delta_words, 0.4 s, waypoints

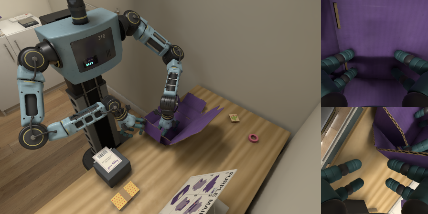R -114 802 624, 45 89 -2, 89 -45 -5, 37, tips 19 -26 111, 19 26 111, -19 26 110, -19 -26 111. L 33 858 667, 0 100 0, 66 0 75, 62, tips 18 39 120, 19 -40 120, -19 -39 120, -19 38 120. Base. Camera 865, 0 70 71, 100 0 0

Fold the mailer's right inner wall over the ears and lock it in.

R left 26 down 2 near 30 tipaway 0t500500500i500501500m500500500r500500500 L left 28 down 8 near 28 tipaway 0t500500500i500500500m500500500r500499500 B501500500
